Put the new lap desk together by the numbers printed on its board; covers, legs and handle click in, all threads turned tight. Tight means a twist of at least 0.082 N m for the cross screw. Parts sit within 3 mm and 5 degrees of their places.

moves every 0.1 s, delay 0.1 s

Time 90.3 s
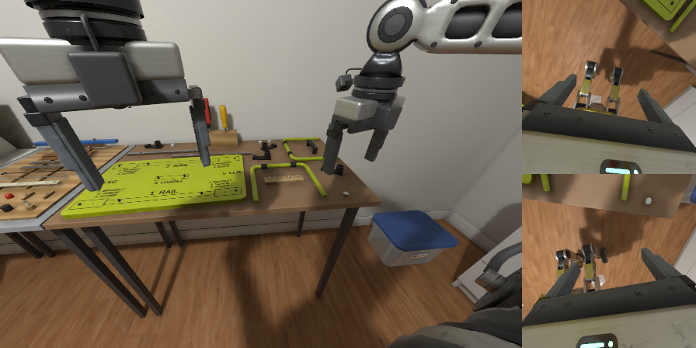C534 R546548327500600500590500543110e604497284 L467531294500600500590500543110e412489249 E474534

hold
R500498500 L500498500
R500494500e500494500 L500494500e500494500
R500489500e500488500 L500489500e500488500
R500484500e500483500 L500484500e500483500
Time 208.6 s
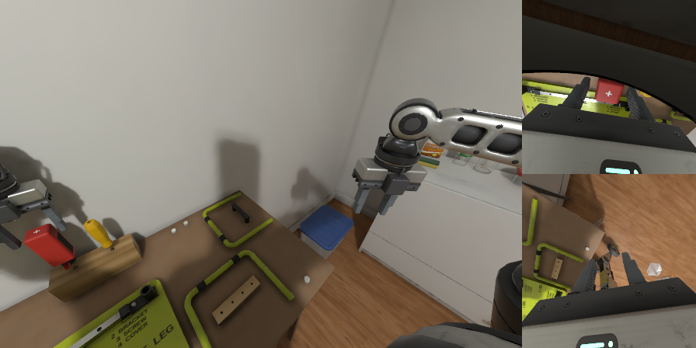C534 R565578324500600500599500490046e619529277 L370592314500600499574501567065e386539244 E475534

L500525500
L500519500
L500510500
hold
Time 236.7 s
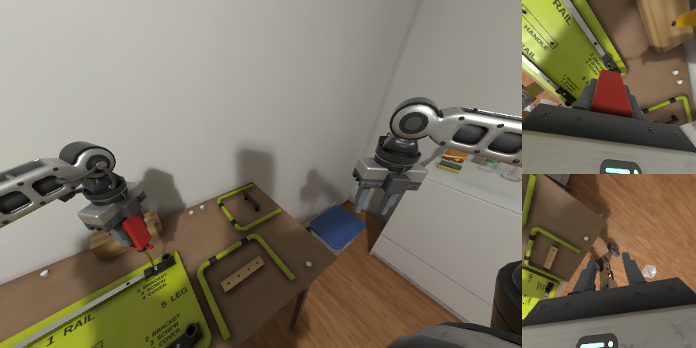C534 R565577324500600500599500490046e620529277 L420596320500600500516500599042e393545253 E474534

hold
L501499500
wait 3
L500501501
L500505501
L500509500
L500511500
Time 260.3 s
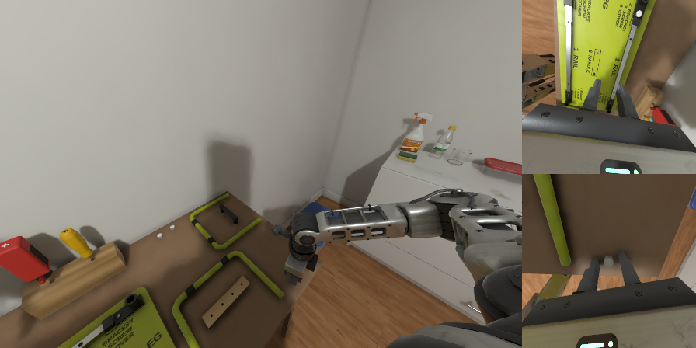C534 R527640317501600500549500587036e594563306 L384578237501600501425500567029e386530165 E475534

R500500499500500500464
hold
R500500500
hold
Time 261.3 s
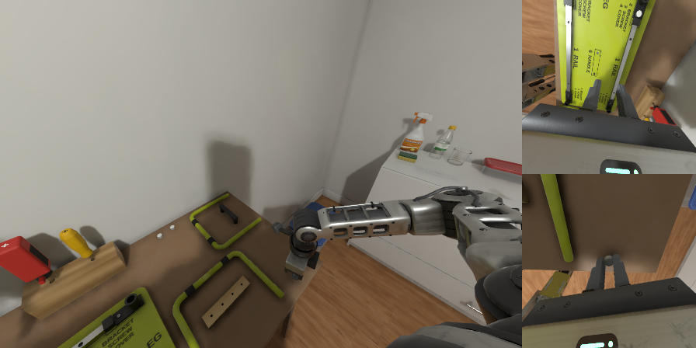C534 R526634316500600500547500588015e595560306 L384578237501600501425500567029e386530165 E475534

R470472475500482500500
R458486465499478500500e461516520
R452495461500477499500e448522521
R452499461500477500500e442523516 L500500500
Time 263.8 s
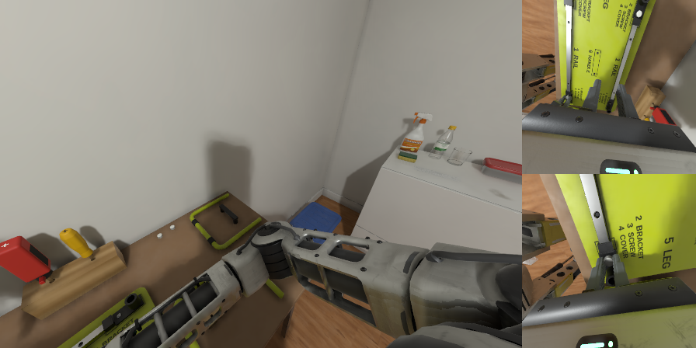C534 R452633254500600500425500567015e508578299 L384578237501600501425500567029e386530165 E475534

R500505500
R500505500
R500505500
R500506500
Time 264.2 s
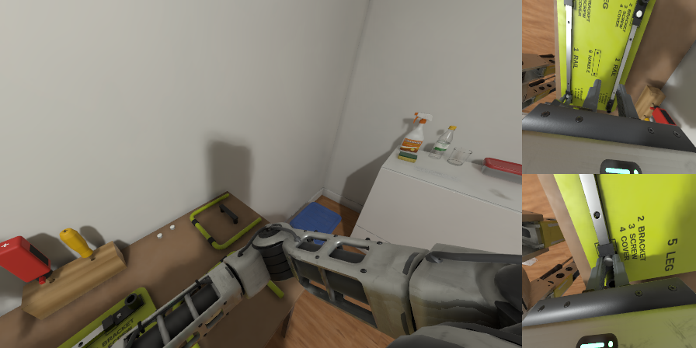C534 R452635254500600500425500567015e508578299 L384578237501600501425500567029e386530165 E475534

R500509500
R500511500
R500513500
R500514500
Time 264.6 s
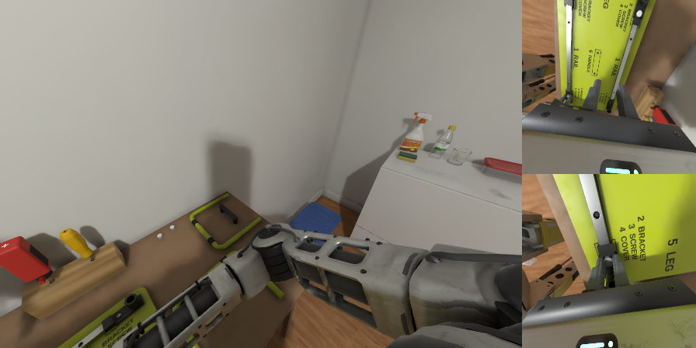C534 R452636254500600500425500567015e508578299 L384578237501600501425500567029e386530165 E475534

R500516500
R501517501
R500500500
hold
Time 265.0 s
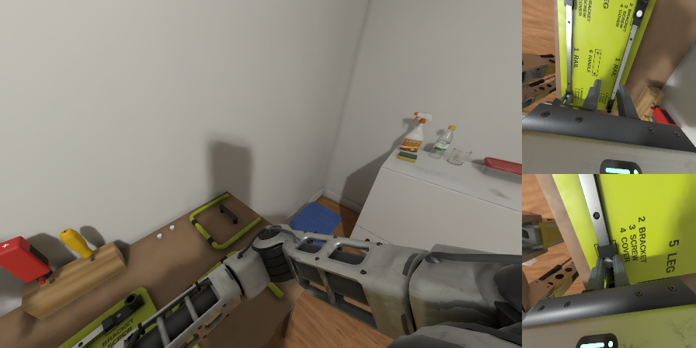C534 R451636254500600500425500567015e508579298 L384578237501600501425500567029e386530165 E474534

hold
hold
hold
hold
R501499500 L500501500
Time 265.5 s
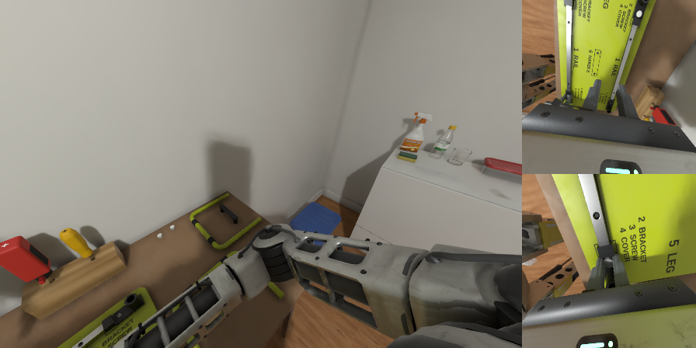C534 R452636254500600500425500567015e508579298 L384578237501600501425500567029e386530165 E475534

R501498500
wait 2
R500499500
R500500500500500500513
hold
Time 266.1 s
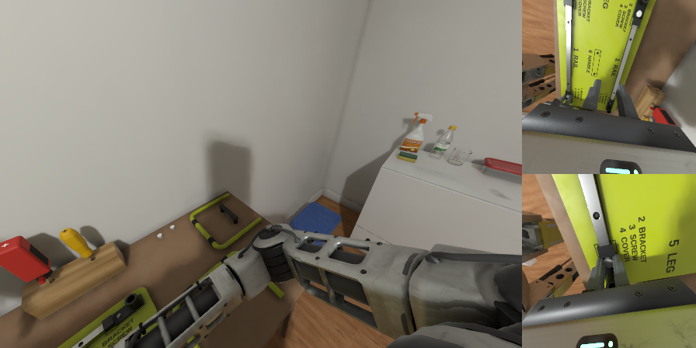C534 R452636254500600500425500567015e508579298 L384578237501600501425500567029e386530165 E475534

hold
hold
R500498500
R500486500
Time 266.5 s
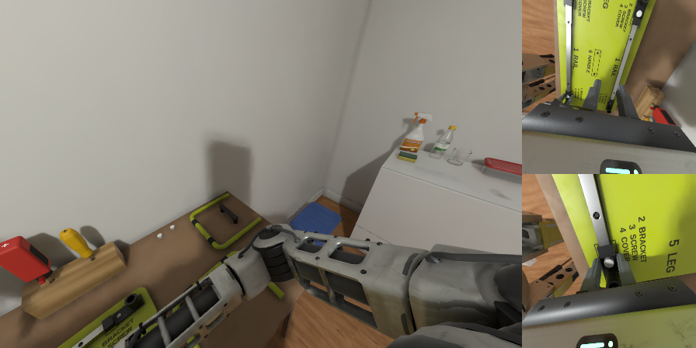C534 R452636254500600500425500567028e508579298 L384578237501600501425500567029e386530165 E475534

R500473500
R500467500
R501468500
R501480500
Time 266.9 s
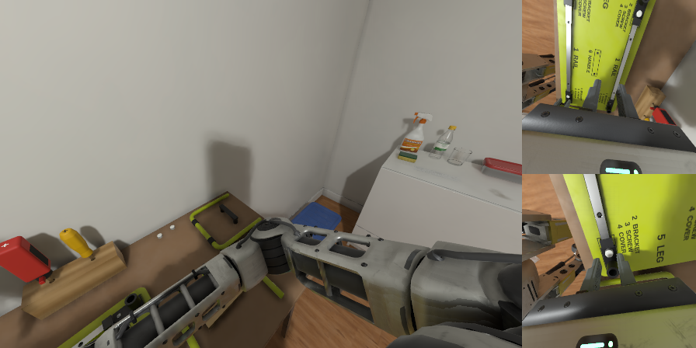C534 R452623254500600500425500567028e507574301 L384578237501600501425500567029e386530165 E474534

R500494500
hold
hold
B499500501
B493500508
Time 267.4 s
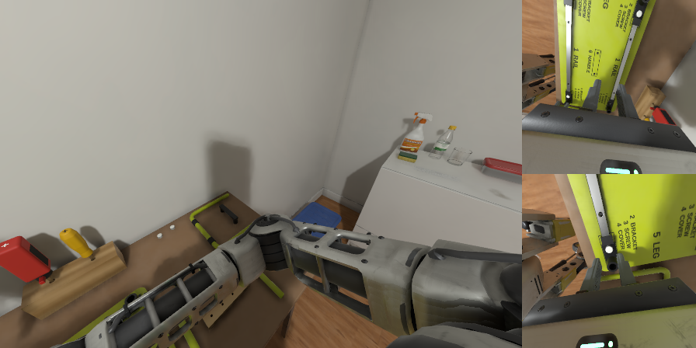C534 R452621254500600500425500567028e506574301 L384578237501600501425500567029e386530165 E475534

B482500522
B468499538
L501499496 B457498552
L501499497 B449497561
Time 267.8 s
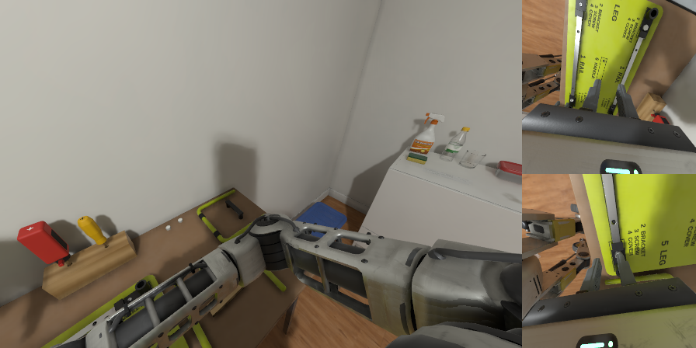C534 R452621253500600500425500567028e507574300 L384578237501600501425500567029e387530164 E475534

R500500499500499500500 B444497567
L500500499 B442496569
B444496567
B450497560
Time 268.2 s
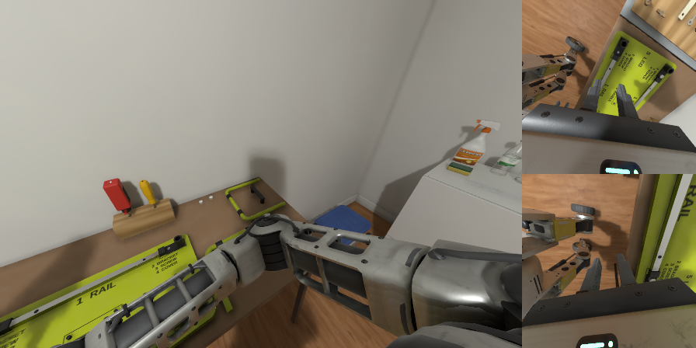C534 R452621253500600500425500566028e506574301 L384578237501600501425500567029e387530165 E475534

B459498550
L500500502 B469499538
R500500502 L500500503 B481499523
B495500510
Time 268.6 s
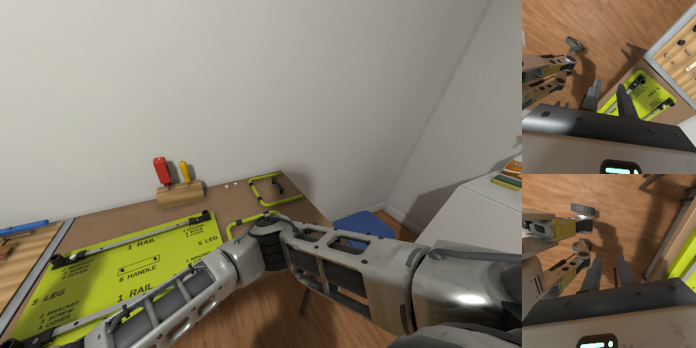C534 R452621254500600500425500566028e506574301 L384578237501600501425500567029e387530165 E475534

R500500502500501500500 B508500511
L499501503 B520500524
L499501500 B531501541
B539502554
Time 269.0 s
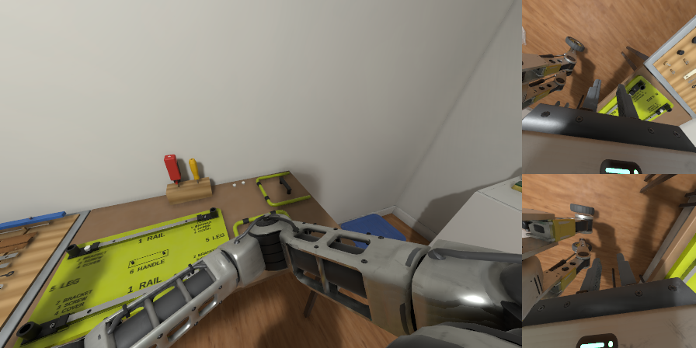C534 R452621254500600501425500567028e503574303 L384578237501600501425500567029e386530165 E474534

B545503563
B549503568
B549503569
B547503566
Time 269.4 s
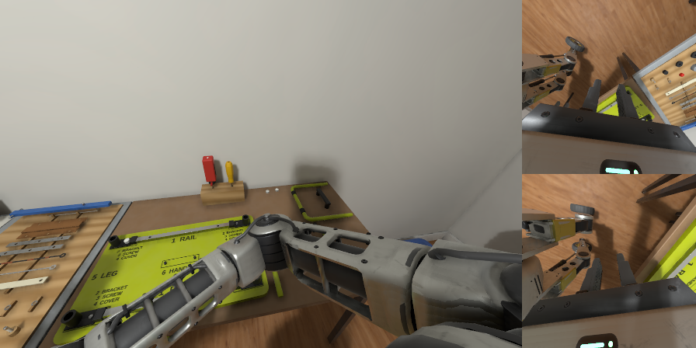C534 R452621254500600500425500567028e506574301 L384578237501600501425500567029e386530165 E474534

R500500499500499500500 L500500499 B541503558
B534502547
R500500499500500500500 B524501534
R501500500 L501499500 B513500519
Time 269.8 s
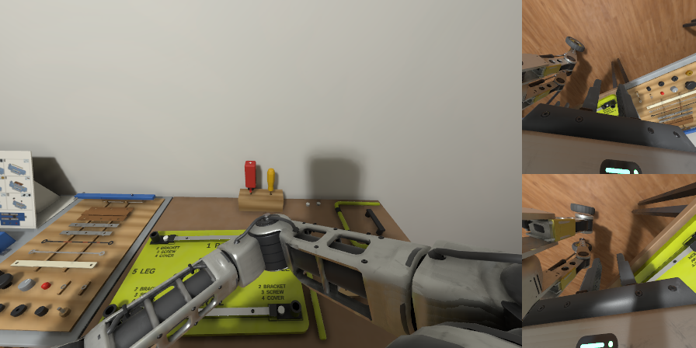C534 R452621253500600500425500566028e505573301 L384578237501600501425500567029e387530164 E475534

hold
L501499500
hold
hold
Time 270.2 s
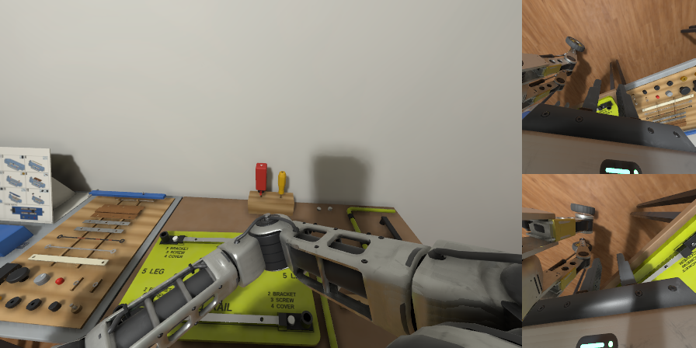C534 R452621254500600500425500566028e506574301 L384578237501600501425500567029e386530165 E475534

hold
hold
R508500510500507500507
R517500521499514501500
R527501532499522502500
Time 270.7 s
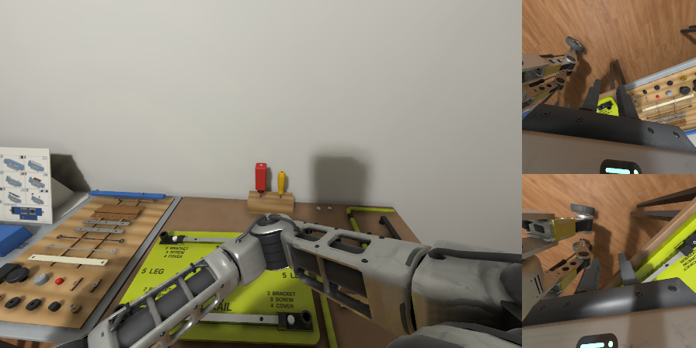C534 R454621257500600500430500571035e511575304 L384578237501600501425500567029e386530165 E475534

R534501541499528502500
R537501546498532502500
R539501549499533502500
R540501549499533502500
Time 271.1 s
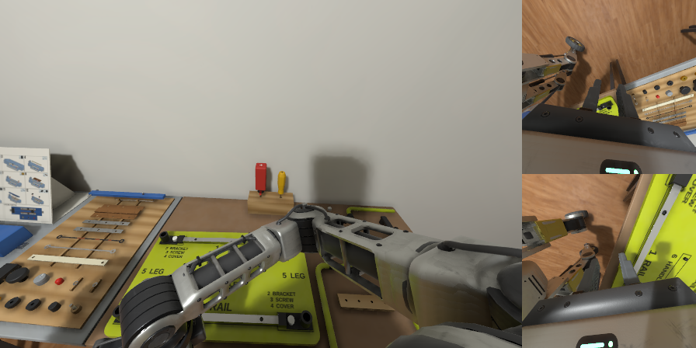C534 R467621272496600498461500592035e529577312 L384578237501600501425500567029e386530165 E474534

R539501549500533502500
R539502550500534502500
R540502550500534502500
R540501550501533502500
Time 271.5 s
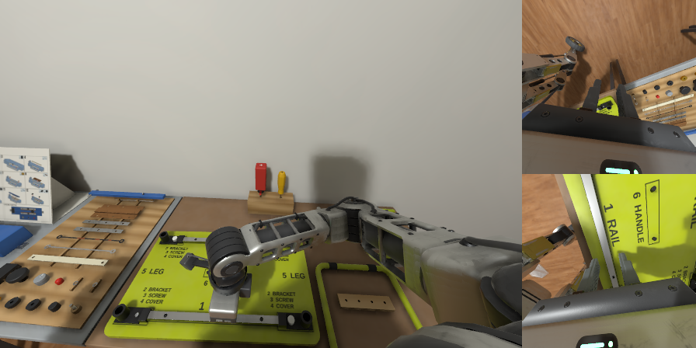C534 R484622294492600501511500599035e557576315 L384578237501600501425500567029e386530165 E474534

R540501550502533502500
R540501551502534502500
R540501551502534502500e540482490
R541501551502533502500e534481490
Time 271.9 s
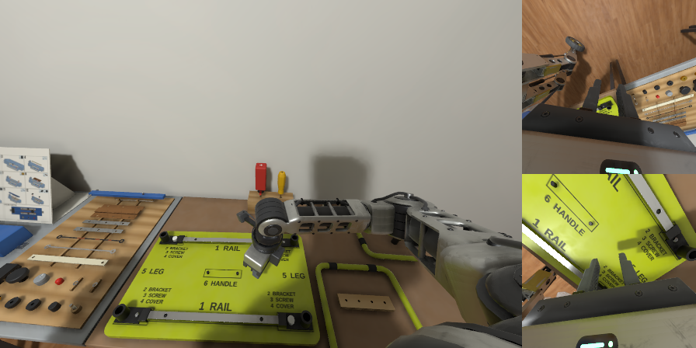C534 R502622316491599507559500581035e579570312 L384578237501600501425500567029e386530165 E475534

R541501550502533502500
R541501550503533501500
R541501551503533501500
R541501550503534501500
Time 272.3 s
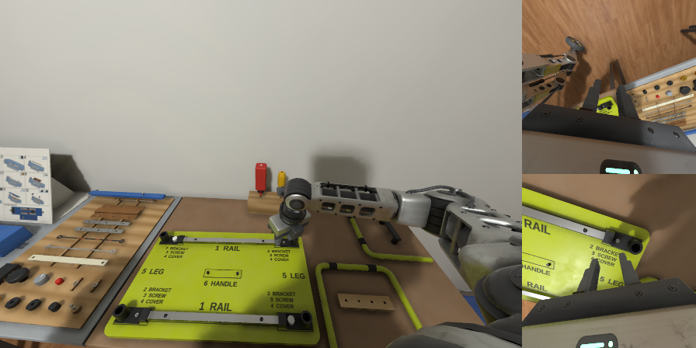C534 R520623338493599514591500542035e592563308 L384578237501600501425500567029e386530165 E474534

R541500550503534500500
R542500550503533500500
R542501550503533500500
R541501549503533499500
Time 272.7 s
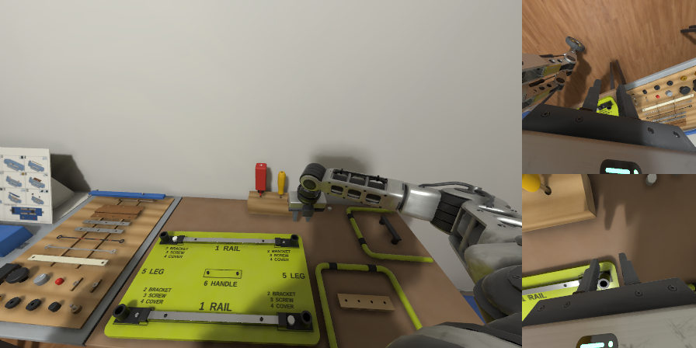C534 R538623361501598519600500492035e595561306 L384578237501600501425500567029e386530165 E474534

R541501548503533498500e485500512
R539503546503532498500
R534505541503530498500
R522510526502524499500
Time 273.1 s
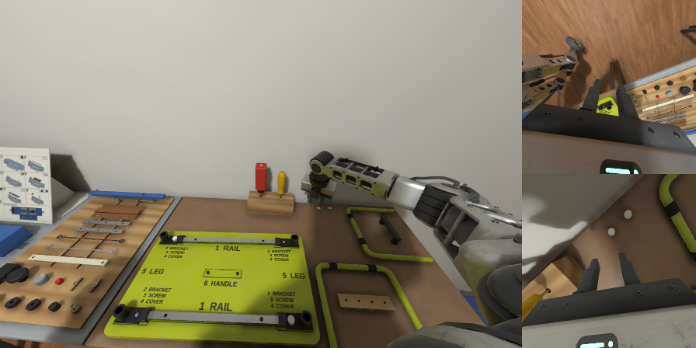C534 R557624382513597520583500444035e589561311 L384578237501600501425500567029e386530165 E475534

R510514512501516499500
R502510504501508499500
hold
hold
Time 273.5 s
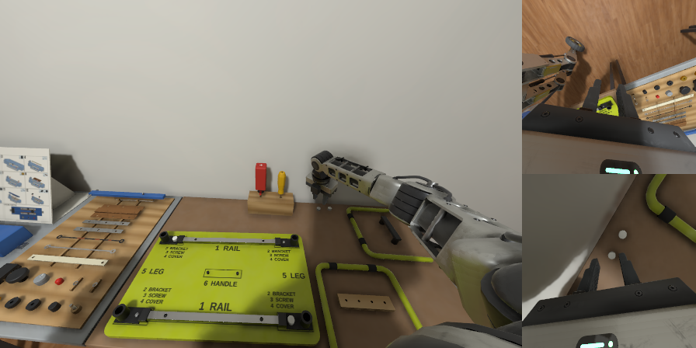C534 R563628389519597517565500424035e581564314 L384578237501600501425500567029e386530165 E474534

hold
R502513498
R503524496499499499500
R502527497
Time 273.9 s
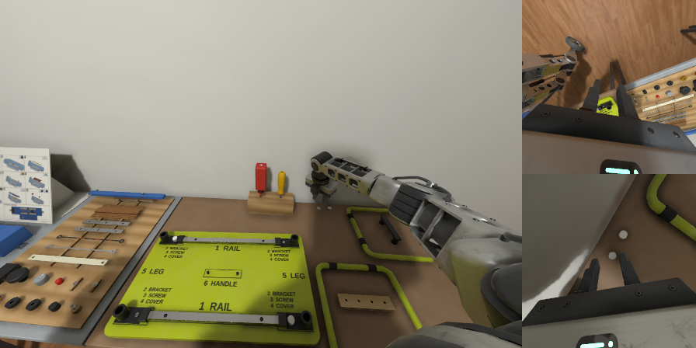C534 R563630389519597517565500424035e581565314 L384578237501600501425500567029e386530165 E474534

R500523499
R500514500
hold
hold
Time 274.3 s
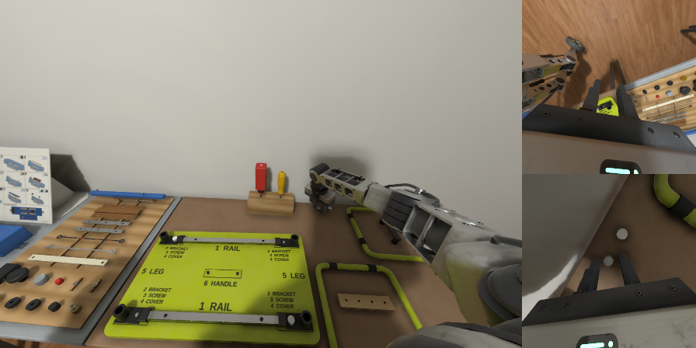C534 R564640388520597516566499425035e578568314 L384578237501600501425500567029e386530165 E475534

R500499500501500500464
hold
hold
hold
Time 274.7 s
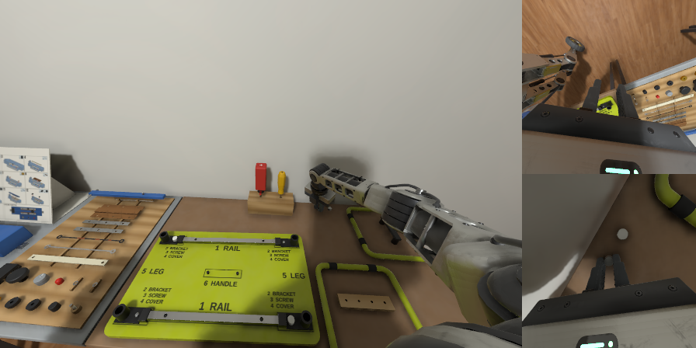C534 R564640388520596517566500425015e578568314 L384578237501600501425500567029e386530165 E475534

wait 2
R500489500
R497479498500499500500
R485476490500492500500
R471479481499484500500
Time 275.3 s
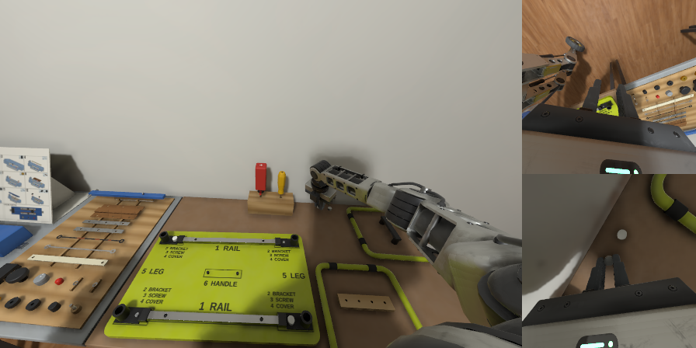C534 R563635388520596518566500425015e580567313 L384578237501600501425500567029e386530165 E475534

R460487473499479500500e513495495
R452495468499477500500e508498496
R449499466500476500500e502502498
R448499466500475500500
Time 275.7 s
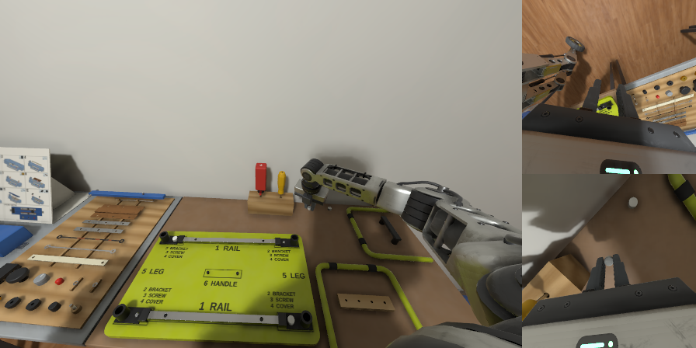C534 R547629377514596522585499447015e586565311 L384578237501600501425500567029e386530165 E475534

R448499466499475501500
R448500465499476500500
R449500465500476500500
R449499466500475500500
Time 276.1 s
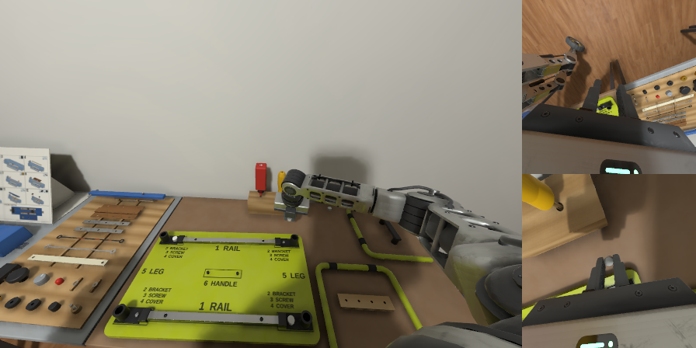C534 R524629362505597526598499482015e583568311 L384578237501600501425500567029e386530165 E474534

R449499465499475500500e478507507
R448499465500476500500e475507507
R448499466500476501500e471509506
R449500465499476500500e469509506
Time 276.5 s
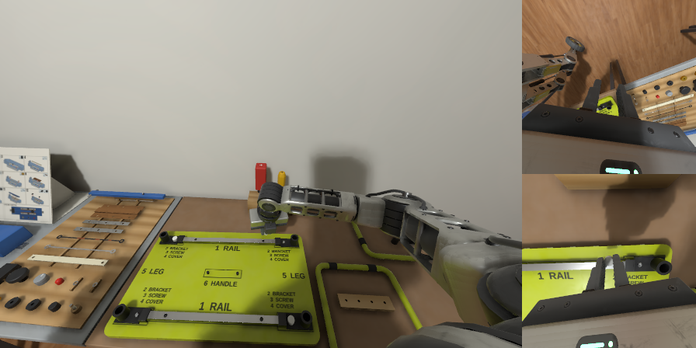C534 R502628346496596526598499520015e574571314 L384578237501600501425500567029e386530165 E474534

R449499465500476500500e466508505
R448499465500476500500e463507503
R449499465500476501500e461505502
R449499464500475501500
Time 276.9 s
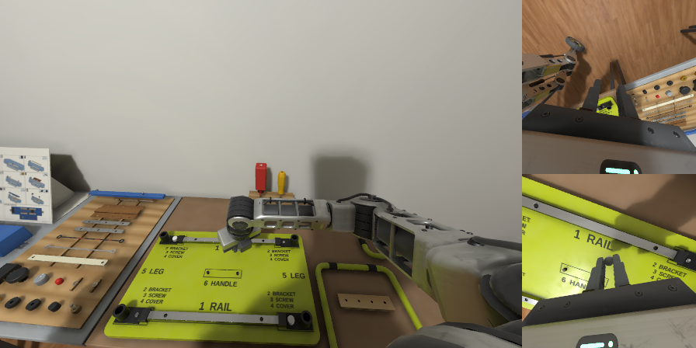C534 R479628331487597522584499554015e558575316 L384578237501600501425500567029e386530165 E475534

R449499464499475500500
R449499464499476500500
R450499464500476500500
R450499464500476501500
